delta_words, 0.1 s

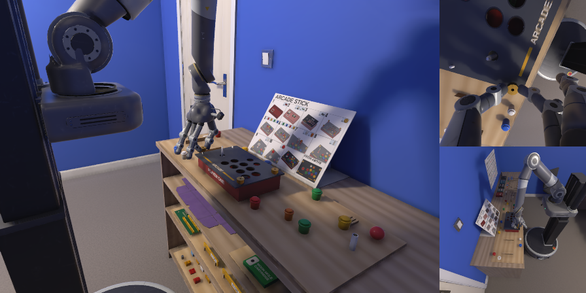R -63 372 963, 0 100 0, -71 0 -71, 18, tips 0 -22 175, 30 95 176, 0 19 178, -30 99 175. Base. Camera 477, 0 36 93, 100 -1 0

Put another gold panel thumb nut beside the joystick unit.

R down 7 tipaway 0 close 15t500506498i500500500m500489496r500500500 B500500500
